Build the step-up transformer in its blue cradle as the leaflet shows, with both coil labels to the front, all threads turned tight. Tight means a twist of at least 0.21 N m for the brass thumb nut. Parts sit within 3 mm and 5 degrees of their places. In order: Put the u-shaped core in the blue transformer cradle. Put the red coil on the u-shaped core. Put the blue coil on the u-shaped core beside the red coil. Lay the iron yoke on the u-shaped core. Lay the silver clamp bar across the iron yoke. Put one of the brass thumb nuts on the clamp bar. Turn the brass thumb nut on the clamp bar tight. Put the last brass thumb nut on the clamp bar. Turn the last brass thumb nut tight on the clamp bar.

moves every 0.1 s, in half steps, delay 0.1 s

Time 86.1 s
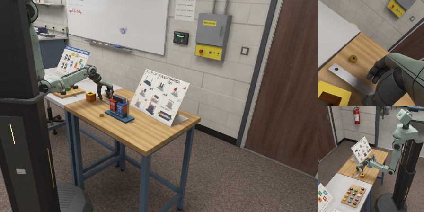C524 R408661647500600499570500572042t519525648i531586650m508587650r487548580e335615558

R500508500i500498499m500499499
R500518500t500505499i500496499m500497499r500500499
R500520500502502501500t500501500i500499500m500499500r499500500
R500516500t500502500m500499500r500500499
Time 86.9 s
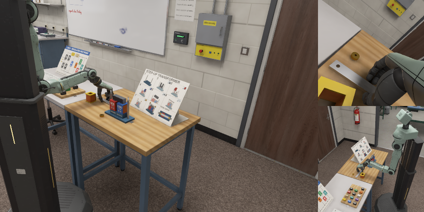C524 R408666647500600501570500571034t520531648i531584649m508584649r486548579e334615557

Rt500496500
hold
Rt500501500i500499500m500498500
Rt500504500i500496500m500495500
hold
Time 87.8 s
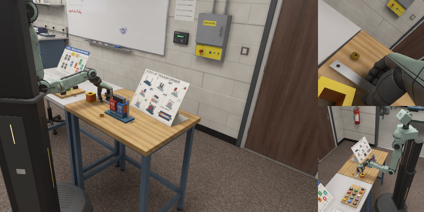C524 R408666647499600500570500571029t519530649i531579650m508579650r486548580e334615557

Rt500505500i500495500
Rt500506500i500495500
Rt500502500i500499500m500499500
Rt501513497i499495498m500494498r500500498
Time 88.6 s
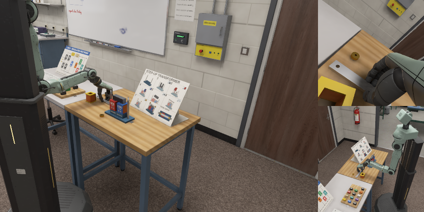C524 R408666647499600500570500571020t520535649i531575650m508575649r486548576e334615557

R502488501r500500497
R502472499r500501497
R501454498
R504438493r500501497
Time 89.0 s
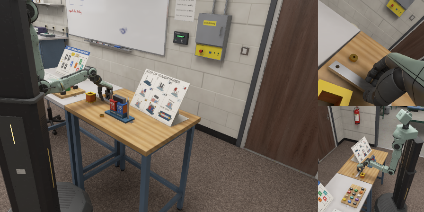C524 R408662647500600500570500571020t519536649i531575650m508575649r486549572e335615557

R512426484500498500500
R517420474r500501497
R526418461498498501500
R533420450
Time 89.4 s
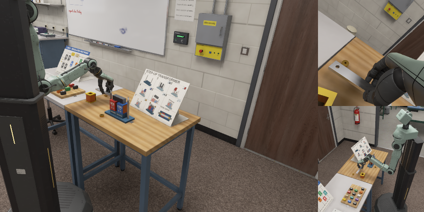C524 R411646642500600501570499572020t519536649i531575650m508575649r486550569e336615558

R541428441501496502500r500501499
R545438434
R549446428498498501500
R552452425498496501500
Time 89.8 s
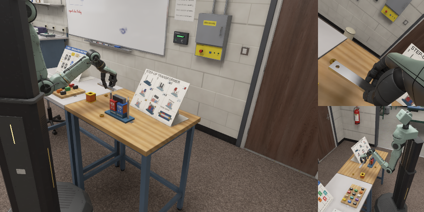C524 R421631629500600501568499573020t519536649i531575650m508575649r486551567e340615560

R553460421
R554464418498496501500
R554470418498496501500
R556474418500496500500
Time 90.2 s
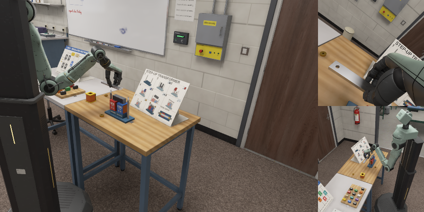C524 R432622612499600501566500575020t519536649i531575650m508575649r486551567e349614560

R556478418500496500500
R553484421
R545496430499498502500
R538508440
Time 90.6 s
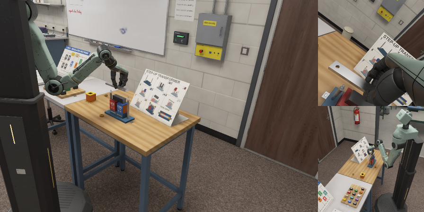C524 R445618594499600502564499577020t519536649i531575650m508575649r486551567e359611558

R526520461498498501500
R512526479
R504518493
hold
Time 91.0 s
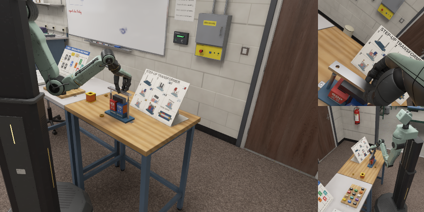C524 R450623586498600501563501578020t519536649i531574650m508575649r486551567e363610555

hold
R500498500
hold
R500500500
R500502500502500501500
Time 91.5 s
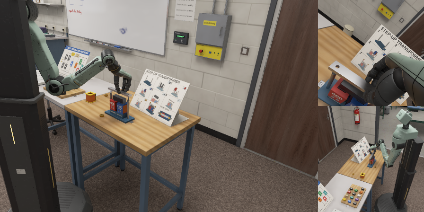C524 R450623586498600501563501578020t519536649i531575650m508575649r486551567e362610555

R500506500
R501508498
R499510498
R498510501
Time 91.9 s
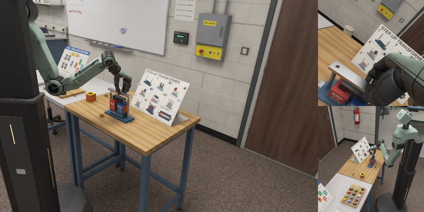C524 R450625586498600502563500578020t519536649i531575650m508575649r486551567e362611555

R500510500
R500508500
R500508500
R500510500
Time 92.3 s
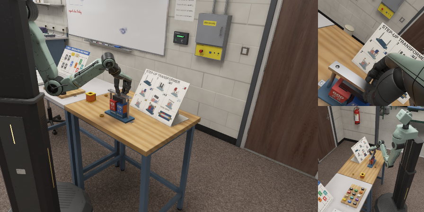C524 R450627586498600502563500578020t519536649i531575650m508575649r486551567e361611555

R500510500
R500510500
R500510500
R500508500
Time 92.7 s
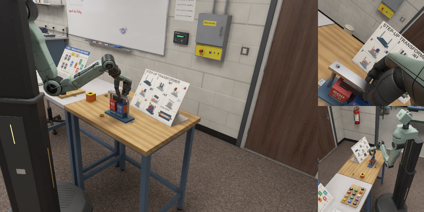C524 R450630586498600502563500578020t519536649i531575650m508575649r486551567e360611554

R498504499
hold
R500502500
R500502500501500502500
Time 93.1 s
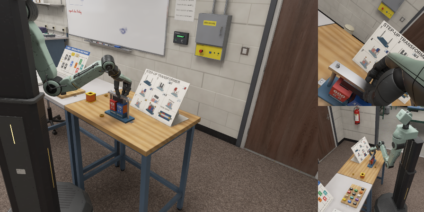C524 R450630586498600502563500578020t519536649i531574650m508575649r486551567e359611554

R500504500t502522493i498488496m500491497
R500502500t501508498i499496499m500497499
Rt500499500i500501500m500501500
R500500500
R500498500i500501500m500501500
R500486500t500500499i500501500m500501500
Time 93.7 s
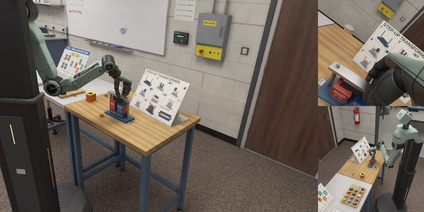C524 R450630586497600502563500578024t519533649i531576650m508576650r486551567e360611554

R500474500t500498500i500503500m500503500
R500460500t500494500i500507500m500507500r500499503
R500454500t500493500i500508500m500507500r500497507
R500458500m500505500r500497508
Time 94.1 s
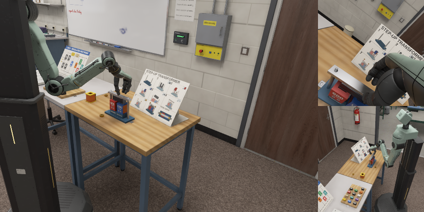C524 R450624586497600502563500578032t519530649i531581650m508581650r486551569e362611555

R500472500t500498500r500499507
R500484500r500500505
hold
Rr500500502
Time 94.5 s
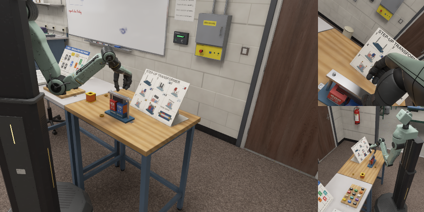C524 R450618586497600502563500578039t519526649i531585650m508585650r486548578e365609555

hold
Rr500500501
Rt500496501i499506501m500496498
Rt500484502i496518502m499480484
Rt500471501i493529501m499469462
Rt500468499i491530498m500474451
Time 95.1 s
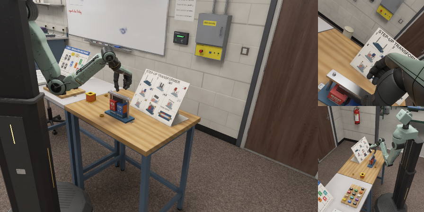C524 R450618586497600502563500578045t519521650i530593651m508577645r486548580e365609555

Rt500476497i493518497m501488464
Ri495510497m501500480
Rm500501491
Ri499503499
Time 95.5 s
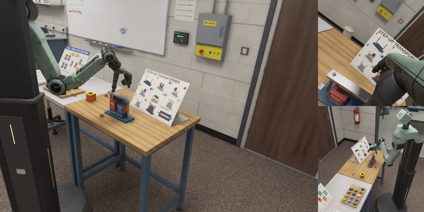C524 R450618586497600502563500578080t519488648i520622649m508552595r486548580e365609555

hold
R497500503t500506501i500498500
R489498520t500509501i500495501
R481498539499502498500t500511501i500493502
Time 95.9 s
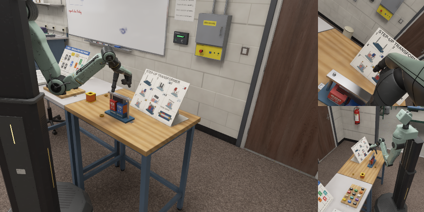C524 R450618586497600502563500578081t519488648i519624649m508553590r486548580e365609555

R472504559499504498500t500511500i500491501
R465514571t500511500i500489501
R458522582500502500500t500511500i500489500
R456526589499504498500t500511500i500490500
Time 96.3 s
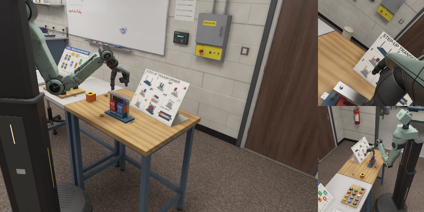C524 R444620598498600502564500577060t519503649i519613650m507553590r486548580e360611558

R455528591499504498500t500511500i500490500
R453528592502504499500t500511500i500490500
R453530592502504499500t500510500i500490500
R455530591t500509500i500490500
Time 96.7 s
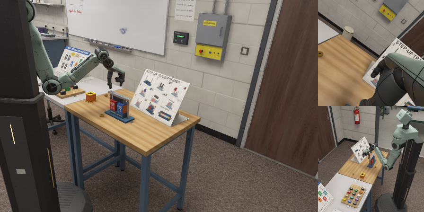C524 R433626618498600501567500575040t519517649i519600650m507552590r486548580e351613562

R457530591501502498500t500502500i500494500
R455532591501504498500t500502500i500495500
R455534591500504500500i500496499
R455536591500504500500t501511498i501487498m500500497r500500498
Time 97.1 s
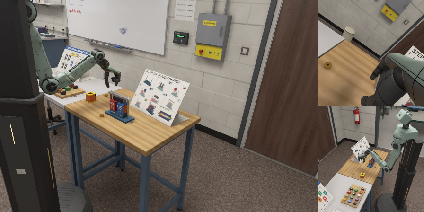C524 R423633639499600500569500573029t519523649i520591650m508552590r486548580e346614565

R456540589t500501500i500497500m501500500r500500501
R458544586502504499500t501506499i501494499m500500499r500500499
R461548583t500496501i499504501m500500502r500500501
R463554578501502498500
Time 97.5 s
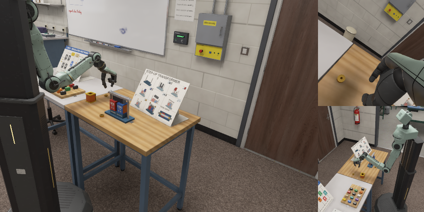C524 R413642659499600499571501571020t520528648i520584650m508552589r486548579e345613571

R469556564501502498500
R475556547502502499500
R486552529
R494542514
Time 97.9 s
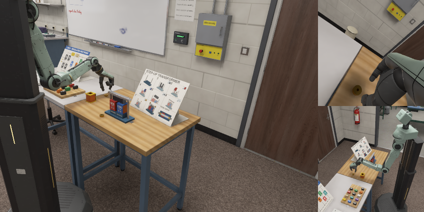C524 R406654673500600499572500570024t520526649i520587650m508552590r486548580e344612576

R499524504
hold
hold
hold
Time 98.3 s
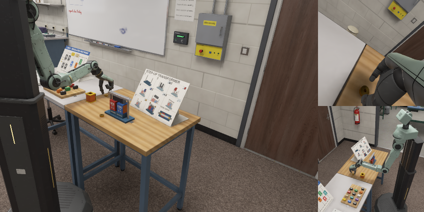C524 R405660675500600500572500569024t520526649i520587650m508552590r486548580e344612576

R500510500
R500520500501502502500
R500522500
R502518499
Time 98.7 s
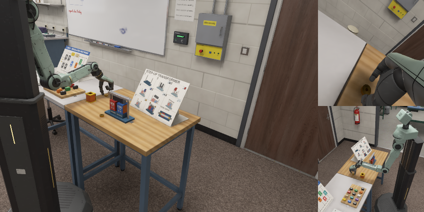C524 R405663675499600500573500569024t520526649i520587650m508552590r486548580e344612576

R500516500
R500512500
hold
hold
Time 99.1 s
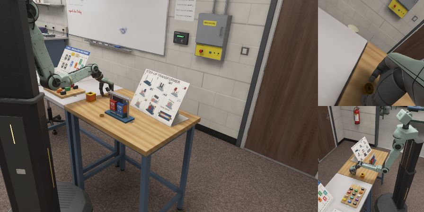C524 R405666675499600500573500569024t520526649i520587650m508552590r486548580e344612576

R500500500
hold
Rt500503500i500497500
Rt500506500i501494500
Rt500506500i501493500
Rt500505500i501493500
Rt499505500i500494500
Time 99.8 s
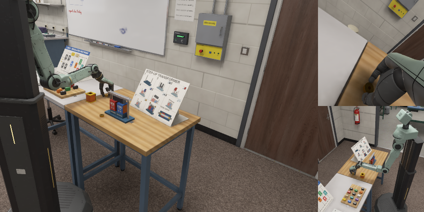C524 R405666675499600500573500569016t520531649i521581650m508552590r486548580e344612576

Ri500494500
Rt500501499i500497499
Rt501507498i501492498m500500498r500500499
Rt502514496i502486495m500499496r500500496
